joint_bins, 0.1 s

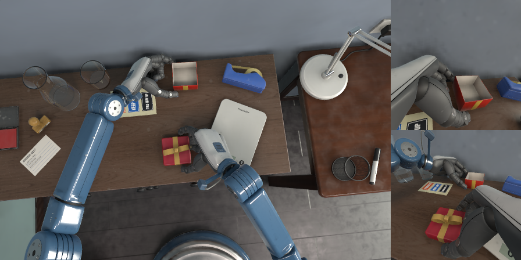R joints 11 13 -14 118 26 -74 43, 694 -76 28, 7 59 -80, 99 -13 0, 70, tips 21 5 176, 21 131 178, 9 62 106, -14 57 94, -31 56 84. L joints 57 12 -56 52 82 -36 24, 956 -92 25, -10 -75 -66, -99 14 0, 63, tips 21 -9 176, 22 -125 178, 9 -62 106, -14 -57 94, -30 -55 85. Torso joints 346. Camera 587 -93 1069, 16 -4 -99, -22 -98 0

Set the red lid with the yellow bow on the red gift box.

128 128 128 128 128 128 128 119 129 131 129 129 125 129 128 128 126 128 128 126 128 128 126 128 128 128 128 128 128 128 119 128 128 128 128 128 128 128 128 128 128 128 128 128 128 128 128
